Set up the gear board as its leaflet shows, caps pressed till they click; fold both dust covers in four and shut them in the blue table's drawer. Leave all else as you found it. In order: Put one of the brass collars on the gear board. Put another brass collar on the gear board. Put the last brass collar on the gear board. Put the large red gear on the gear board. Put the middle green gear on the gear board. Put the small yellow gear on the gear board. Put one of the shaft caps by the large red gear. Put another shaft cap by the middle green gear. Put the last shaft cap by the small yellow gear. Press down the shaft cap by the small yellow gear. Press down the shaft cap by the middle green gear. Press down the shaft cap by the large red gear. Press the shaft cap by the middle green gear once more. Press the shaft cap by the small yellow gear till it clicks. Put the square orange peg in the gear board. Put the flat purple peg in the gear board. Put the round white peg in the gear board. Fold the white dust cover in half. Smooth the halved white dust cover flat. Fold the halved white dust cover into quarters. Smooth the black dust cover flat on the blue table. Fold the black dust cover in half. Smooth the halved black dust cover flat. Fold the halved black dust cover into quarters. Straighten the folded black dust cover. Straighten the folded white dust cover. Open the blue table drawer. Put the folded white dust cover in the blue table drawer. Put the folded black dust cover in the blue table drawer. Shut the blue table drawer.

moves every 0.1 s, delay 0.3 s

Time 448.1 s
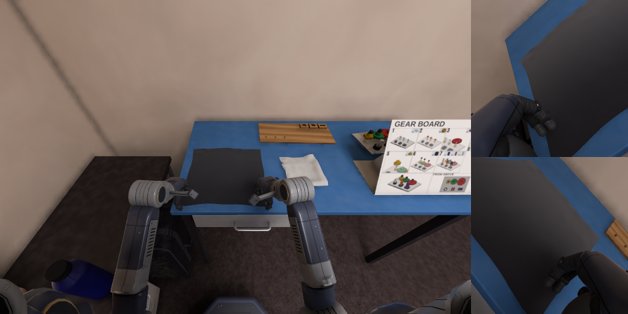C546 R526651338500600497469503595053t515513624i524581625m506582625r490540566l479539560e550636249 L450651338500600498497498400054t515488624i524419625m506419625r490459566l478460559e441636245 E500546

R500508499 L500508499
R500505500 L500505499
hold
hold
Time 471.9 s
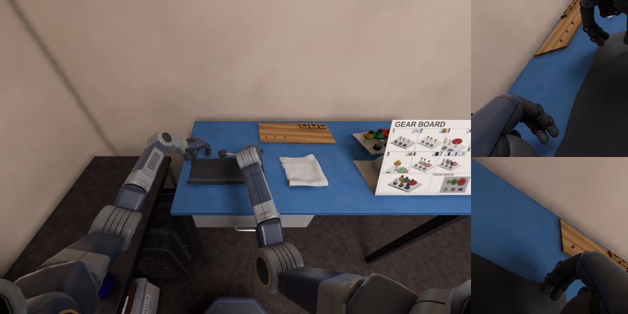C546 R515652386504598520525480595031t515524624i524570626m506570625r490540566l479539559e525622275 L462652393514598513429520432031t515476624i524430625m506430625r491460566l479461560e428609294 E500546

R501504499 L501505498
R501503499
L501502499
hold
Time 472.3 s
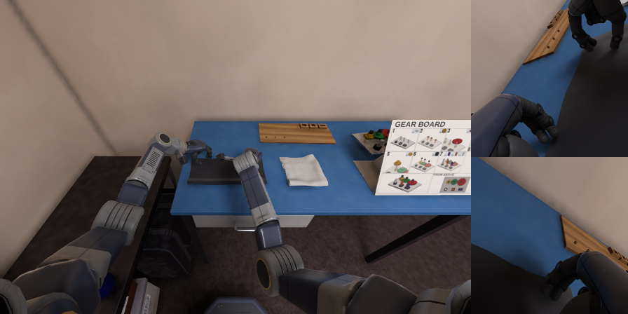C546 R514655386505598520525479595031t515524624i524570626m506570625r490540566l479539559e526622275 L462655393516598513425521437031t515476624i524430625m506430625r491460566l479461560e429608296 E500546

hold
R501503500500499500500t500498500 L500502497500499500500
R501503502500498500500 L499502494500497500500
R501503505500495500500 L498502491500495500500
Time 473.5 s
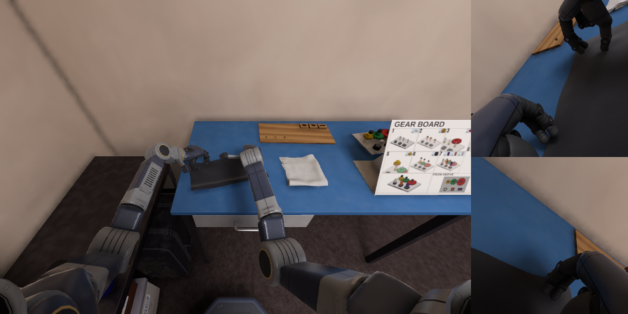C546 R512655392501598520506480598031t515523624i524570626m506570625r490540566l479539559e527620280 L461655384513598517438521425029t514474624i524430625m506430625r491460566l479461560e426620282 E500546

R496503506500491500500t502499500 L502502483499492500500t502505500
R496503506500491500500 L503502484499493500500t501506500
R495503505500491500500t502500500 L504502484500493500500
R495503504501491500500 L504502484500492500500
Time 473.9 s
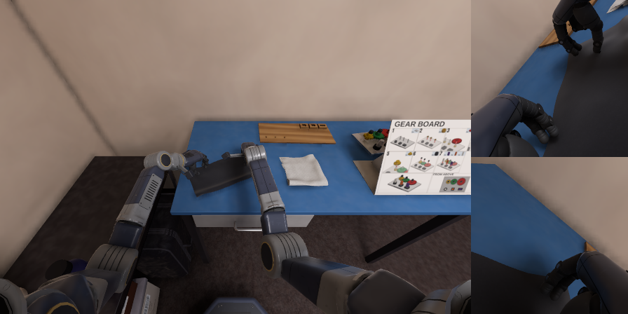C546 R510655395498598521493479598031t515523624i524570626m506570625r490540566l479539559e529618283 L461655378511598518447521418030t515475624i524430625m506430625r491460566l479461560e427625274 E500546

R495503504501491500500 L504502483499493500500t501504501
R494503503500491500500 L504502484499493500500
R494503502500492501500t500499501 L504502486500494500500t501503501
R496503501500494501500 L504502490500496500500
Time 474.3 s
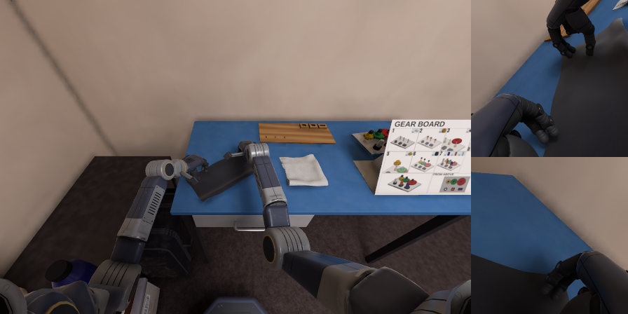C546 R508655398496598521480479596031t516524624i524570626m506570625r490540566l479539559e530616286 L462655371509598519456521413032t515477624i524430625m506430625r491460566l479461560e430629266 E500546

R497503500500496500500 L503502493500497500500
hold
R500503499
Lt501503501
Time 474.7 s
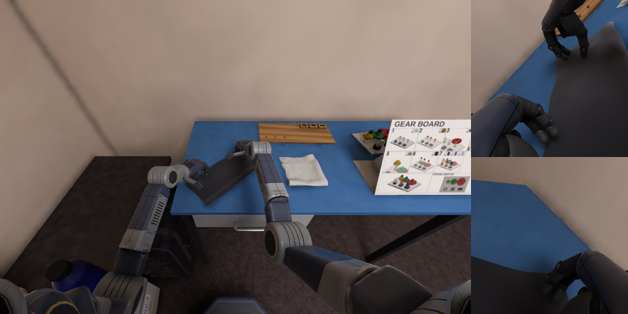C546 R505655399494598520471479593031t515524625i524570626m506570625r490540566l479539559e531615288 L463655367508598520462521410032t515477624i524430625m506430625r491460566l479461560e432632262 E500546

hold
L501502498
R499503500500499500500 L501503496499498500500
R498503500500497500500 L502503494499497500500
R497503500500495500500t502498500 L504502490500496499500
R496503500501494501500 L506502487500494499500
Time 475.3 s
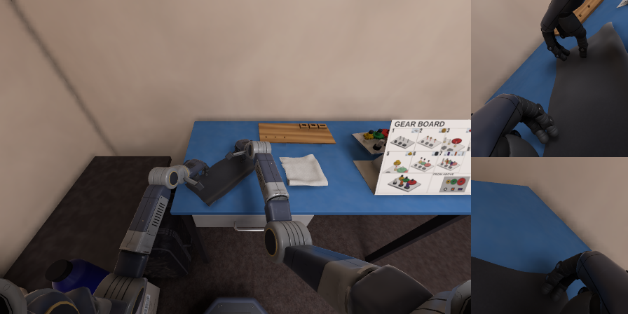C546 R505655399494598520471479593031t515524625i524570626m506570625r490540566l479539559e531615289 L464655367508598520462521410031t515476625i524430625m506430625r491460566l479461560e433632261 E500546

R494503500501493501500 L507502485500493500500
R492503500500492500500 L508502484500493500500
R492503499500492500500 L508502484500493500500t501505500
R492503498500492500500 L508502485500493500500
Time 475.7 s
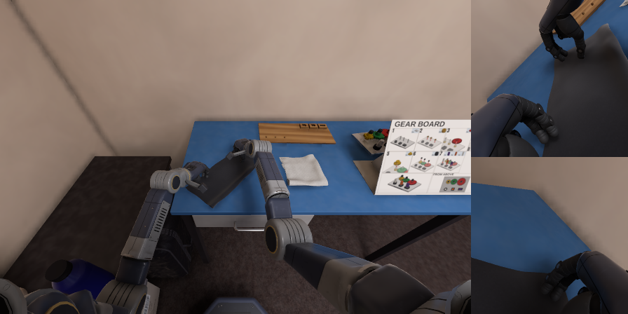C546 R504655399492598520464478591031t515524624i524570626m506570625r490540566l479539559e532614290 L465655363507598520469521407030t515476625i524430625m506430625r491460566l479461560e436634256 E500546

R492503497500492500500 L509502485500493500500
R492502497500491500500t501498500 L510502485500493500500
R491502496500491500500 L510502485500493500500
R491502496500492501500 L509502485499493500500
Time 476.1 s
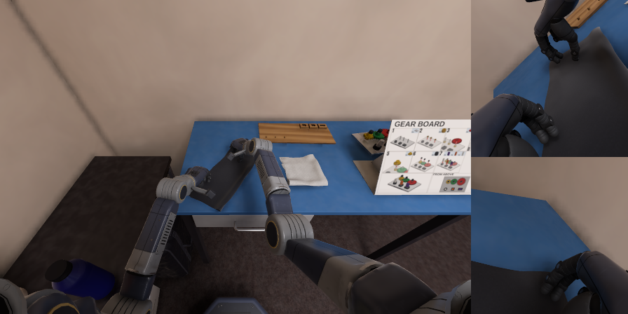C546 R500655399490598519453479586031t515524624i524570626m506570625r490540566l479539559e532611293 L468655357505598521478521405031t515476624i524430625m506430625r491460566l479461560e440635250 E500546

R491502495500492501500 L510502485499493499500
R491502494500492500500 L510502485500493500500
R491502494500491500500 L511502486500493500500
R490502493500491501500 L511502486500493500500
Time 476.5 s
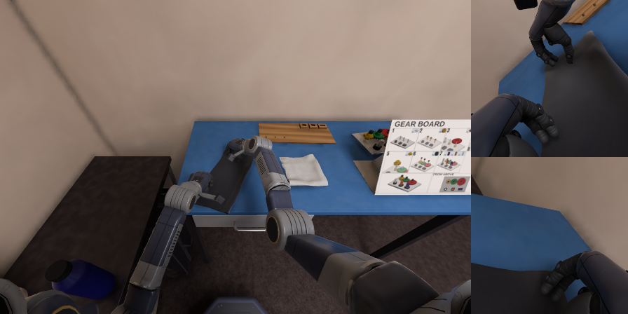C546 R496655398488598517443479580031t515523624i524570626m506570625r490540566l479539559e532610294 L472655351502598521488521403031t515476624i524430625m506430625r491460566l479461560e442636245 E500546

R491502492500492501500 L511502486500493500500t501504501
R491502491500492500500 L511502486500493500500
R491502491500492500500 L511502487500494500500
R491502492500493500500 L510502488500494499500t501505501
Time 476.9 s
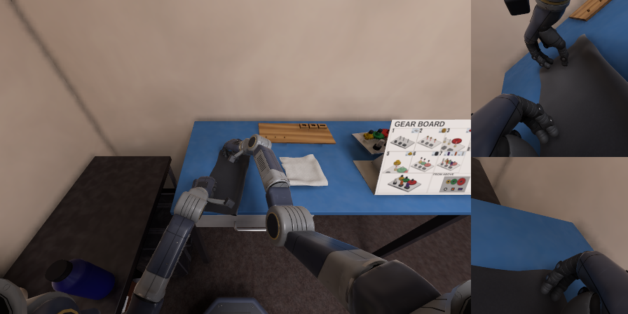C546 R492655396485598516434479572031t515524624i524570626m506570625r490540566l479539559e532608295 L476655345500598521498521402031t515476624i524430625m506430625r491460566l479461560e444636241 E500546

R494502494500495500500 L508502491500495499500
R496502495500496501500 L505502494500497500500
Rt502499501 L503502496
hold
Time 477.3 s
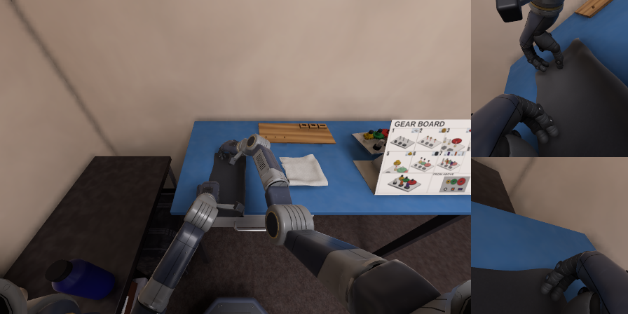C546 R488655393485598514427479565031t515524624i524570626m506570625r490540566l479539559e532608296 L480655341499598521506521402031t515476624i524430625m506430625r491460566l479461560e444636240 E500546

hold
Lt502505501
Rt501498501
R500503497 L501502498
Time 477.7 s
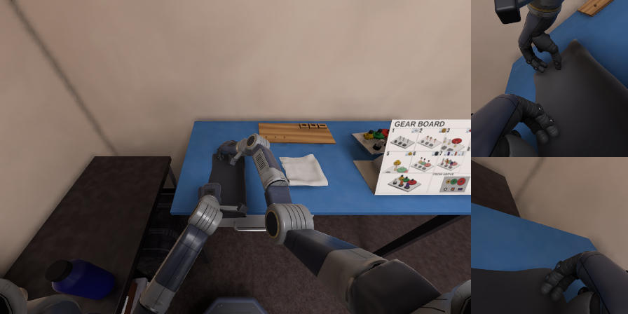C546 R487655393484598514425479563031t515524625i524570626m506570625r490540566l479539559e532607296 L481655340498598521508521403031t515476624i524430625m506430625r491460566l479461560e444636240 E500546

R500503495 L501502496
R500503494 L501502495
R500503495 L501502496
Rt501496500 L501502497
Lt500506501
Rt501495500
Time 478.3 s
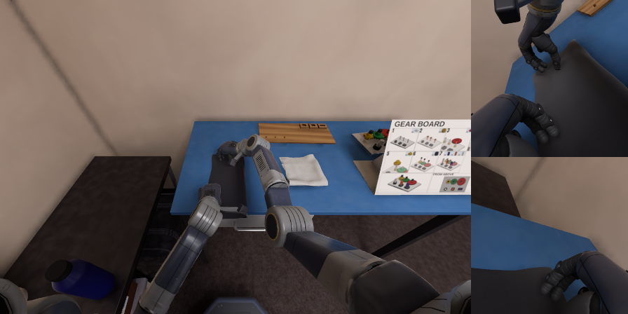C546 R488655392483598514425479563029t515526625i524570626m506570625r490540566l479539559e532609295 L481655339498598521508521403031t516476624i524430625m506430625r491460566l479461560e444636239 E500546

hold
R500502497t501491500i500504500m500504500 Lt500512501i500495500m500495500
R500498497500500500500t501481500i500512500m500512500 L500500498t500520500i500488500m500489500
R501493498500501500500t501470499i500519500m500519500 L500497498t500522500
R502484498500503500500t501472498m500515500 L500493497501502500500t500519499
R503476495500504500500t500485498 L500488497503503500500t499508499
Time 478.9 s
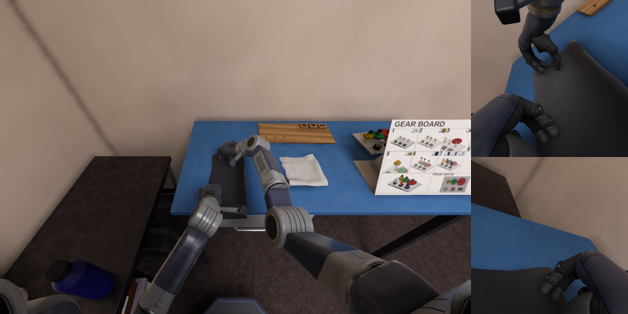C546 R487655391483598513425479563036t516522624i524573626m506573625r490540566l479539559e532609294 L481655339498598521508521403036t516478625i524427625m506427625r491460566l479461560e444636239 E500546

R506475488501506500500t499503500 L498487495504504500500t499494500
R510480481501507500500t498510502 L497490494505505500500t499490500
R511486475500507501500t499509501 L497494493506506499500
R511490473500506501500 L496497492506505500500t500496500
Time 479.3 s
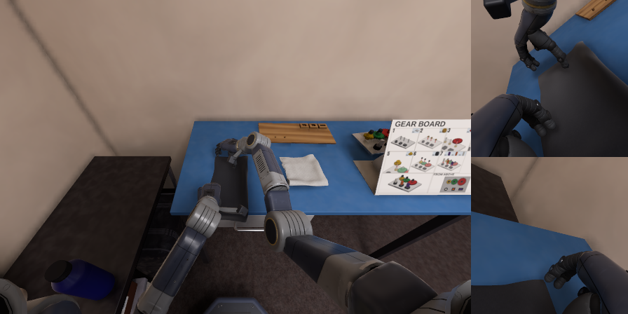C546 R489647390484598514429479567082t516493623i524590626m506590625r490540566l479539559e531613290 L481651337499597523505523403064t515498624i524419625m506419625r491460566l479461560e445636236 E500546

R510493472500505501500t500502500e500517476 L496498490506505500500
R510494471500504500500 L495498490506505499500
R510496470500504500500 L495499489506505499500
R510497470501504501500 L495499489506505500500e511491472
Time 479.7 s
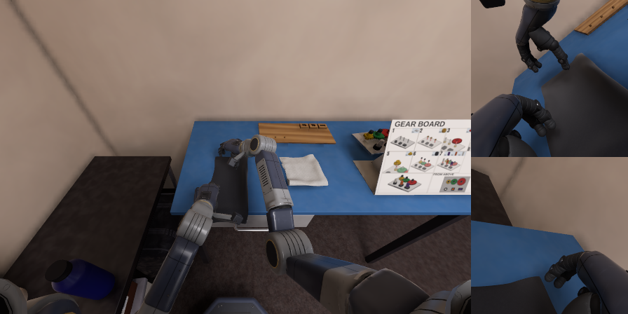C546 R493642379485597517436477573072t515503624i524590626m506590625r490540566l479539559e532622279 L480649335501595531497531405055t515489624i524419625m506419625r491460566l479461560e449635225 E500546

R509498471501504501500 L496500489506504500500
R509499470501504501500 L496500489507504499500
R509500470501504501500 L496500489507504499500
R508500470502504501500 L496500489507504499500
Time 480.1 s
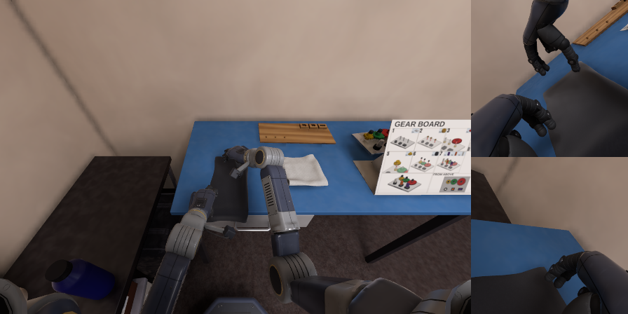C546 R498640367485597519441476577071t515503624i524590626m506590625r490540566l479539559e535629268 L477648331505592539490539409055t515488624i524419625m506419625r491460566l479461560e453631213 E500546

R508500470504504502500 L497501490507503499500
R508501469504504503500 L497501490507503499500
R508502469505504503500 L498503490507503499500
R508502469506504503500 L498504490507503498500
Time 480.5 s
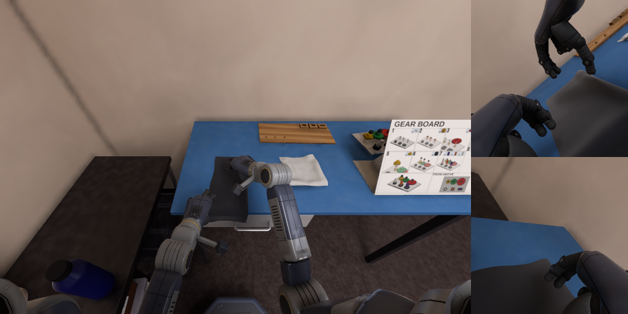C546 R501640354485596523447472580071t515503624i524590626m506590625r490540566l479539559e542634254 L476648327508587548485549414055t515488624i524419625m506419625r491460566l479461560e452626203 E500546

R508502469506504504500 L498506490506503498500
R507503469507504505500 L498506491507503499500
R505503471508502505500 L498507491507503499500
R504504474509501505500 L498507491507502498500
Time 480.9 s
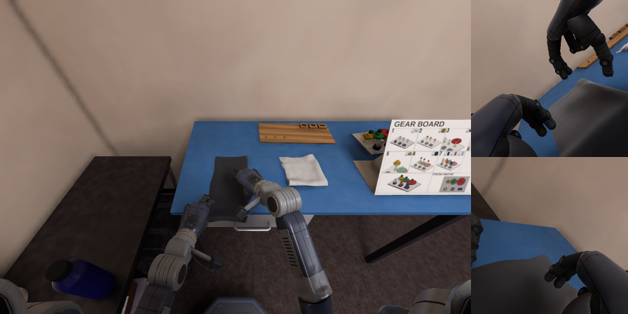C546 R505640341482593533454463580071t515503624i524590626m506590625r490540566l479539559e554636237 L475649323513581557483558420055t515488624i524419625m506419625r491460566l479461560e445623198 E500546

R503507477510501505500 L498508492507502498500
R502509479510501505500 L499508493507502498500
R502511482509500504500 L499507495507501498500
R502513484509499505500 L499507497507501498500
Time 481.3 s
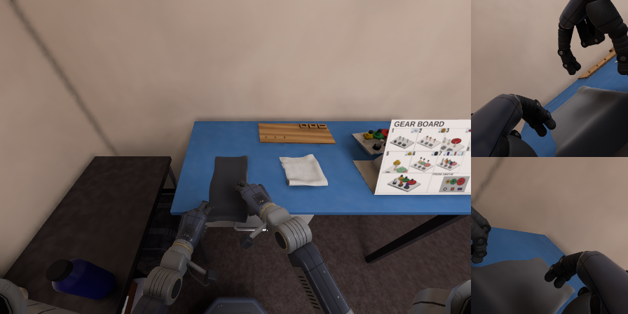C546 R507642330476586545460449576071t515503624i524590626m506590625r490540566l479539559e568632220 L474652320517575564481567428055t515488624i524419625m506419625r491460566l479461560e436620196 E500546

R501513486509500505500 L500507498507501498500e490502505
R501513488509500505500 L500506499508501498500
R500512492509500505500 L500506500508500498500
R500512494509500505500 L501506501507500498500
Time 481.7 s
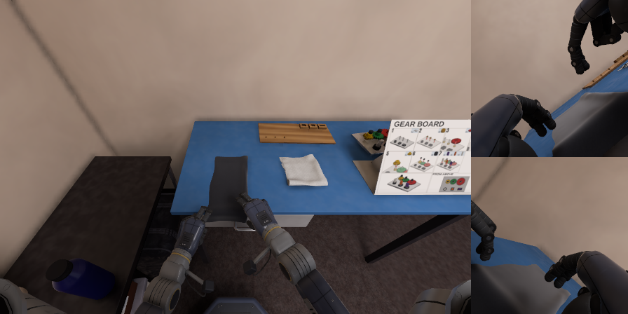C546 R508647323470577556464436568071t515503624i524590626m506590625r490540566l479539559e572626209 L474655319521567571482574436055t515488624i524419625m506419625r491460566l479461560e432620197 E500546

R501512497510500505500 L501506502507500498500
R500511500510500505500 L501506502507500498500
R498510502509499505500 L502506503507500498500
R498510503509500505500 L502505504507500498500
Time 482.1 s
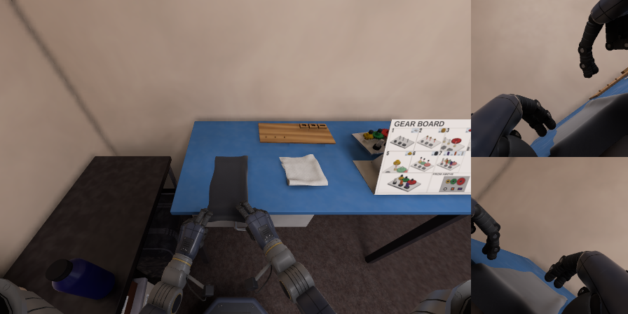C546 R508651320465566567470425558071t515503624i524590626m506590625r490540566l479539559e571624205 L474657319523557579484582445055t515488624i524419625m506419625r491460566l479461560e431622200 E500546

R497509505510500505500 L503504509507500498500
R495508508509500505500 L504504513507500498500
R493506515508500504500 L504503515505500498500
R492504520506500503500 L504502514503500499500
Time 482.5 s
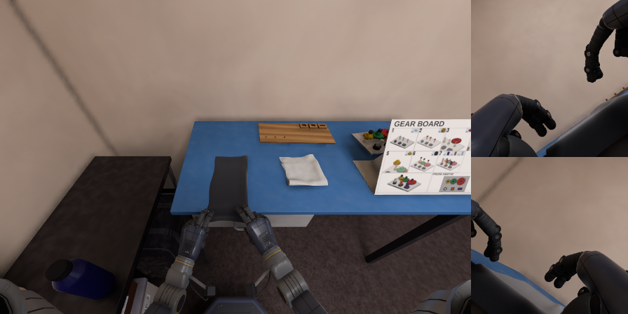C546 R506656322460551576476414545071t515503624i524590626m506590625r490540566l479539559e568627208 L475660322525546585487589456055t515488624i524419625m506419625r491460566l479461560e432625205 E500546

R493502517504500502500 L503501510
R495501511502500501500 L501501505501500500500
L501500502
hold
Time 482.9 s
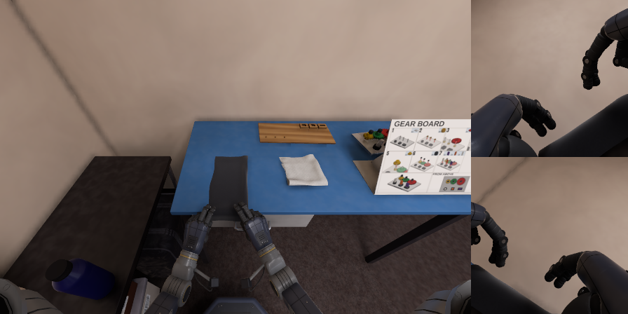C546 R503657328457541580481409537071t515503624i524590626m506590625r490540566l479539559e564631217 L477660328526541588488591461055t515488624i524419625m506419625r491460566l479461560e435629211 E500546

hold
hold
hold
hold
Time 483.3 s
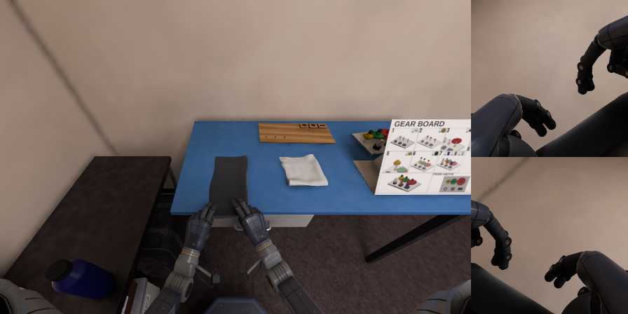C546 R503658330457540581481409536071t515503624i524590626m506590625r490540566l479539559e563632218 L477661329526541588488591461055t515488624i524419625m506419625r491460566l479461560e435629212 E500546

R500500500
L499500500
R500500500
L500500499
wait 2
R500499498 Lt500502500i500498500m500498500
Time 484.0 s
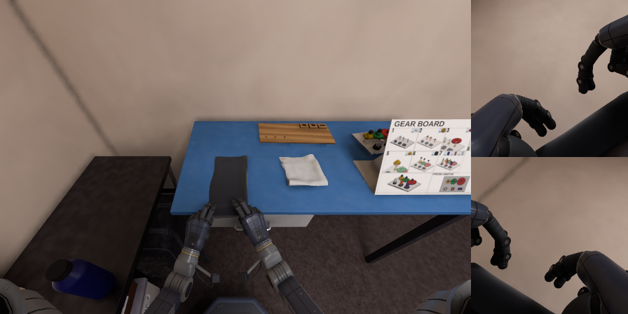C546 R503658330457541581481409536071t515503624i524590626m506590625r490540566l479539559e563632218 L477661329526541588488591461055t515488624i524419625m506419625r491460566l479461560e435629212 E500546

R500499497499500500500 L500499498499500500500t500510500i500490500m500489500
R501500495498500499500 L500499495498500500500
R501500493497500498500 L500500493498499501500
R501500492496500497500 L500499493498499501500
R501499492495500497500 L500499493497500501500
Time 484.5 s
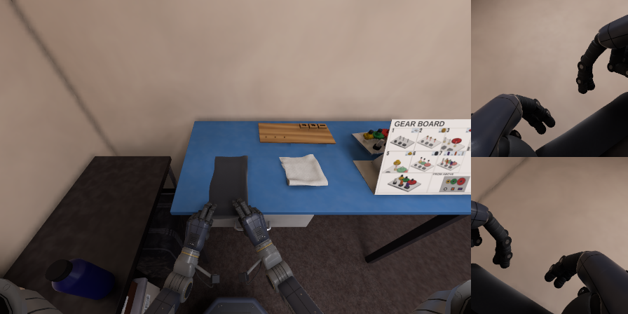C546 R503658329457542580481409537071t515503624i524590626m506590625r490540566l479539559e564631217 L477661328526542587488591460071t515496624i524410625m506410625r491460566l479461560e435629210 E500546

R501500493494500497500 L500500493495500501500
R500501495494500497500 L501500494495500501500
R500504498494499497500 L501501496495500501500
R500505500495499497500 L501502499494500502500
